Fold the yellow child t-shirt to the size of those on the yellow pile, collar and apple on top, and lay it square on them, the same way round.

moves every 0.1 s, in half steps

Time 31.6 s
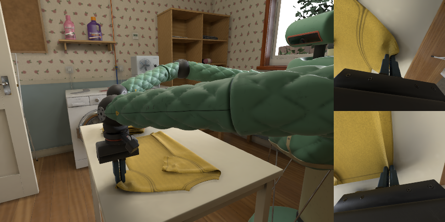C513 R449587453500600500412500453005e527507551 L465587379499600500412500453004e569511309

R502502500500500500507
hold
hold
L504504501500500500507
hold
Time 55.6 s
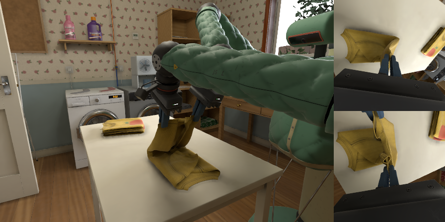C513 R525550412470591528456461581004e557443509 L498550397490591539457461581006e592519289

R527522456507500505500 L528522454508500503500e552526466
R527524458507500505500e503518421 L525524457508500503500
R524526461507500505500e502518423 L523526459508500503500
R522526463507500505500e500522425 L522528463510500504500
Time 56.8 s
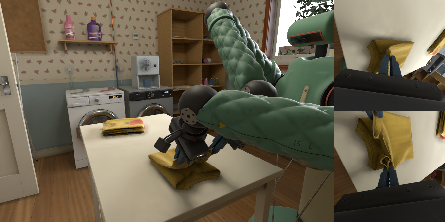C513 R536570391462583542461445574004e558455475 L509570376483583553461445574006e620532274

R507528493506500503500e459566479 L507530493506500503500
R507526495506498503500e474550475 L507524495506500503500
R505516497 L507514497504500503500
hold
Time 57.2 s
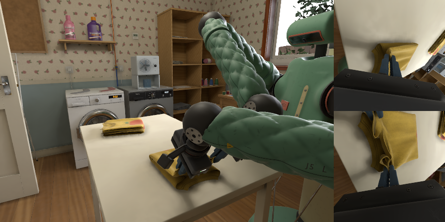C513 R537575389461580544461442571004e553463472 L510576375482581556462441572006e624534273

R502496502 L502496502
hold
hold
hold
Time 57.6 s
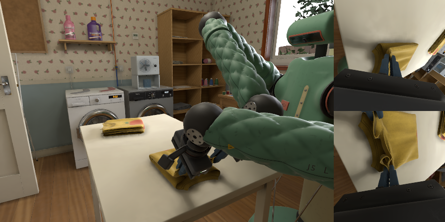C513 R537575389461581544461442572004e553463472 L510575375482581556462441571006e624534273

R502498502 L502496502
L501496504
hold
hold
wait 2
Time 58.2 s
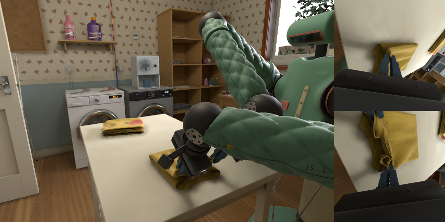C513 R537575389461581544461442571004e553463472 L510575375482581556462441571006e624534273

R502504502502502500500e489526490 L502504500
R502510500504502503500e482538489 L502510500502500500500
R502516498e478544486 L502516498504500503500
R502518498504500503500e481544483 L504518499504500503500
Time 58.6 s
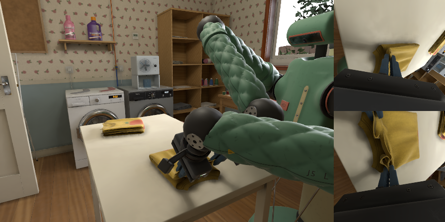C513 R537578389460580546462440571004e551467472 L510578375481580557462440571006e625535273

R504518501504500503500e487538480 L506518501504500503500
R504514501504500503500 L504514501
R502506500502500502500
hold
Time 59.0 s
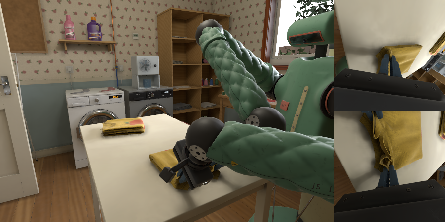C513 R537581389459578548463438570004e550471470 L510581374481579559463439570006e626537272

hold
R504496503498500500530 L502496502498500500528
hold
R502494502496500497500 L502494502498500498500
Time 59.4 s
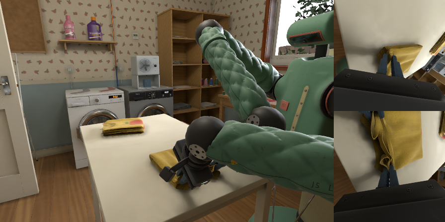C513 R538581389459578547463439570010e549471470 L510581374481579558463439570023e626537273

R502494500496500497500 L502492500496500497500
R502494500496500497500
R504494501494500497500 L504494501496502497500
R504494501490500496500 L504494501490500496500
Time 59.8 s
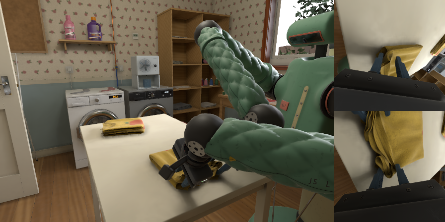C513 R538581388461581545462442572034e548471472 L511581374482581557462441572034e625536273

R504494499487500494500 L504494501487500494500
R505496495481500491500 L507496497481500491500
R508496491478500488500 L508496491478500488500
R510496487478500488500 L510494487476500488500
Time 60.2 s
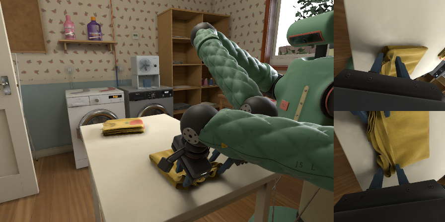C513 R539580387466588534458454578034e544472480 L511580373488588546459453578034e620534274

R510496485478500488500 L510496485476500488500
R511496484476500488500 L511494484478500488500
R510494485478500488500 L511494484478500488500
R510496485480500489500 L510494485480500489500e474488510
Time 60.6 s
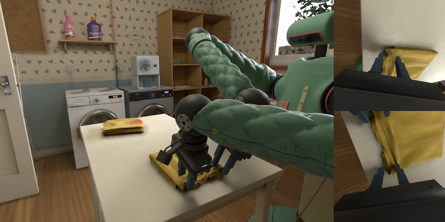C513 R540580383474595519455471584034e540475488 L513580369495595531455470584034e616532276

R510494485481500491500 L510494485479500491500e476484510
R510494485481500491500 L510494485481500491500
R510496485483500491500 L511496484483500491500
R508490485483500491500 L508492485485500492500
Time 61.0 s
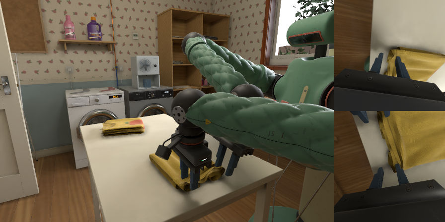C513 R542579380481598507454485587034e536479493 L515579366502598518454485587034e613529277

R512494486485500492500 L510494485485500492500
R507496493491500494500 L508494491489500494500
hold
hold
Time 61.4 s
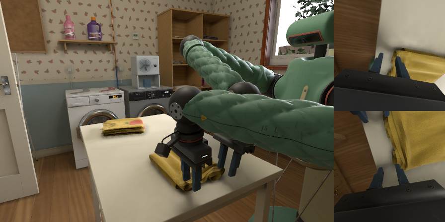C513 R543579378485599500453493588034e535482496 L516579363506599511453493588034e611528278

hold
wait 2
R502488502498500500504 L501488504500500500504
R501478504 L501478506498500500500
R499474508496500499500 L498472510496500499500
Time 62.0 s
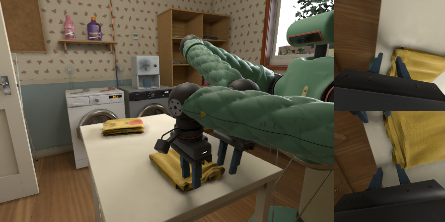C513 R543576378485599499453494588038e535481497 L516576364506599510453494588038e610527279

R496474512496500499500 L498474514
R494478515496500497500 L495478515496500497500
R493480519496500497500 L493480519494500497500
R487482528494500497500 L487482530494500497500
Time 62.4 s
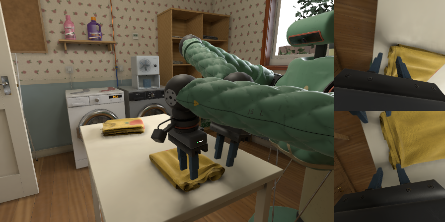C513 R541572381487599496453497588038e534480503 L514572367508599507453497588038e606525281

R481484540492500497500 L483482542494500497500
R475486555493500495500 L475484557492500497500e435486536
R469486568493500495500 L469486566492502497500e423482548
R466488574492500497500e491516584 L466488574492502499500e421484552
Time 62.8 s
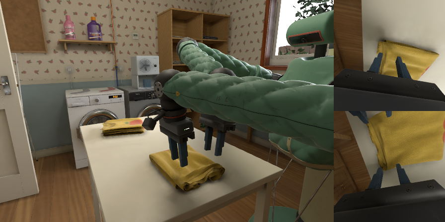C513 R535570393490599490453504588038e532481518 L508570379511599502454503589038e594521288

R466492575492500497500e493518584 L466490575492500499500e420490556
R466492572495500495500 L466490572492498497500e421488560
R467496570495500495500 L468496570492500497500
R469500568493500495500 L469498568492500497500
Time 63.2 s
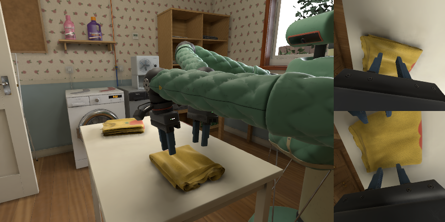C513 R528569408493599486453509588038e531484536 L501569394513599497454509588038e579518299

R469502568492500497500 L469502568492500497500
R469504566492500497500 L469504566492500499500
R475506557493500495500 L475504557492500499500e444498560
R481506545495500495500 L479506545492500499500e453500551
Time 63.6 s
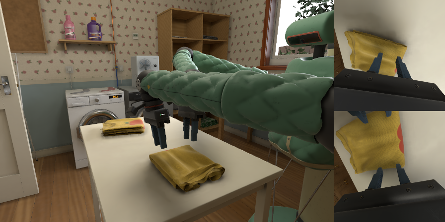C513 R521571420496598480454516587038e532490553 L495571406515598491454515587038e566517311

R484508536494500497500 L484506538494500497500e460504544
R488510526 L487510528e470508534
R490514523 L493514521
R494516515 L496516514
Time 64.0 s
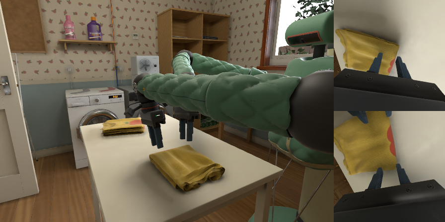C513 R519574426497598478454518587038e533493560 L492574412516598489454517587038e561517317

R496516510 L496514512
R499510506 L499510508
hold
hold
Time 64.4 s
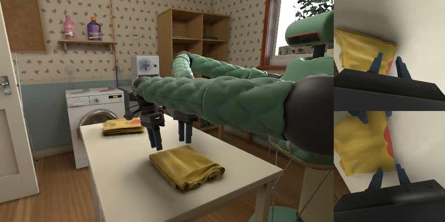C513 R518576427497598478454518587038e532495561 L491576413516598489454517587038e560518319

hold
hold
R502504502 L502502502
R502510502 L502508500
R502514500 L500516500
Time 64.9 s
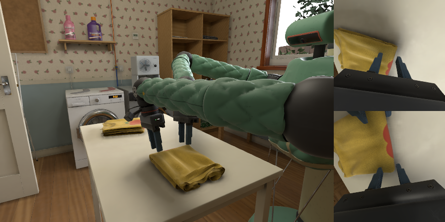C513 R518578427497598478454518587038e532495561 L491577413516598489454517587038e560519318

R502516498 L500518500
R502518498e492514487 L502520500
R502520498 L502520500498500502500
R502516500502500500500 L502516500
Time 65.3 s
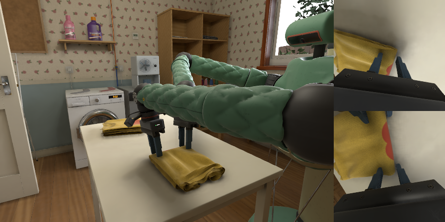C513 R518582426497598479454518587038e531496560 L491582412516598488454518587038e560521318

R502512502 L500510502
R502506500500500500500 L500504500
R502500500 L502500502
hold
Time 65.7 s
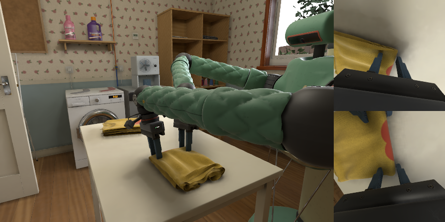C513 R518584426497598479454517587038e531497559 L491584412516598488454518587038e559522318

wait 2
R502498502
R502500502 L502498500
R502502500 L502500500
R502502500
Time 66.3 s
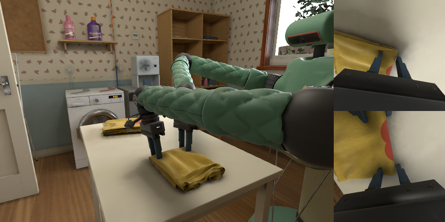C513 R518584426497598479454517587038e531498559 L491584412515598488454518587038e559522318

R502502500 L502500502
R502502500 L502500502
R502502500
R502502500 L502500500
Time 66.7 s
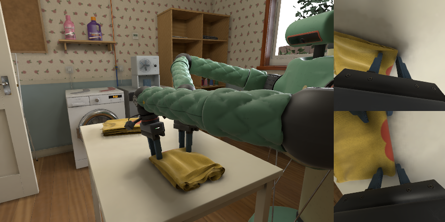C513 R518585425497598479454517587038e531498558 L491584412515598488454518587038e559522318

R502502500
R500502500 L504500501
R500502502
hold
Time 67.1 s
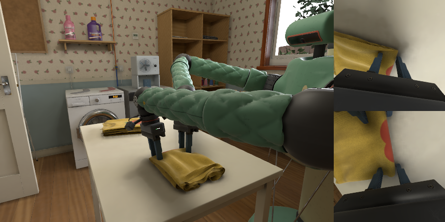C513 R518586425497598479454517587038e530499558 L491585412515598488454518587038e560523318

L502498502
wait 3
L502500502
R502502500
L502500500
L502500500
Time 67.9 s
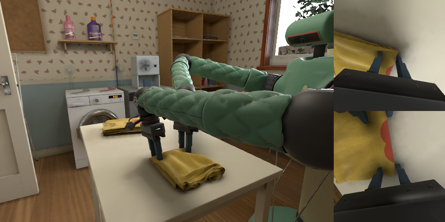C513 R518586425497598479454517587039e530499558 L491585412515598488454518587038e559523318

hold
hold
hold
R502502500500500500497 L502498500500500500497
R504502499 L504500499
